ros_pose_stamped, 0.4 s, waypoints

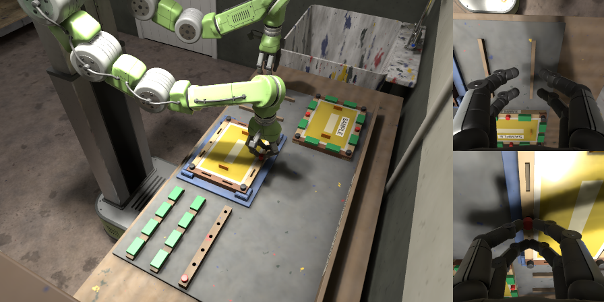R 588 -32 72, 0 14 -99, -100 0 0, 10, tips 18 -14 146, 18 12 146, -18 6 145, -18 -4 146. L 460 314 130, 0 0 -100, 0 100 0, 30, tips 18 23 146, 18 -23 146, -18 -23 147, -18 23 147. Base. Camera 800 -720 813, -31 62 -72, 89 45 0
right_pose: {position: {x: 0.5876, y: -0.0323, z: 0.0723}, orientation: {x: -0.706, y: 0.705, z: 0.048, w: 0.050}}
right_gripper: {position: 0.0100}
right_thumb: {thumb_x: 0.0183, thumb_y: -0.0136, thumb_z: 0.1456}
right_index: {index_x: 0.0184, index_y: 0.0124, index_z: 0.1458}
right_middle: {middle_x: -0.0184, middle_y: 0.0059, middle_z: 0.1455}
right_ring: {ring_x: -0.0184, ring_y: -0.0036, ring_z: 0.1457}
left_pose: {position: {x: 0.4597, y: 0.3141, z: 0.1301}, orientation: {x: 0.002, y: 1.000, z: 0.002, w: 0.001}}
left_gripper: {position: 0.0297}
left_thumb: {thumb_x: 0.0182, thumb_y: 0.0232, thumb_z: 0.1464}
left_index: {index_x: 0.0184, index_y: -0.0225, index_z: 0.1465}
left_middle: {middle_x: -0.0184, middle_y: -0.0226, middle_z: 0.1465}
left_ring: {ring_x: -0.0184, ring_y: 0.0227, ring_z: 0.1466}
base: {forward: 0.0000, left: 0.0000, turn_left: 0.000}

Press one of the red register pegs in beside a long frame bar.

right_pose: {position: {x: 0.5840, y: -0.0341, z: 0.0523}, orientation: {x: -0.703, y: 0.708, z: 0.050, w: 0.048}}
right_gripper: {position: 0.0000}
right_thumb: {thumb_x: 0.0183, thumb_y: 0.0114, thumb_z: 0.1325}
right_index: {index_x: 0.0184, index_y: -0.0247, index_z: 0.1226}
right_middle: {middle_x: -0.0184, middle_y: -0.0291, middle_z: 0.1215}
right_ring: {ring_x: -0.0184, ring_y: 0.0324, ring_z: 0.1197}
left_pose: {position: {x: 0.4596, y: 0.3136, z: 0.1303}, orientation: {x: 0.001, y: 1.000, z: 0.002, w: 0.005}}
left_gripper: {position: 0.0301}
left_thumb: {thumb_x: 0.0182, thumb_y: 0.0236, thumb_z: 0.1461}
left_index: {index_x: 0.0184, index_y: -0.0231, index_z: 0.1461}
left_middle: {middle_x: -0.0184, middle_y: -0.0222, middle_z: 0.1466}
left_ring: {ring_x: -0.0184, ring_y: 0.0223, ring_z: 0.1466}
base: {forward: 0.0002, left: 0.0000, turn_left: 0.000}
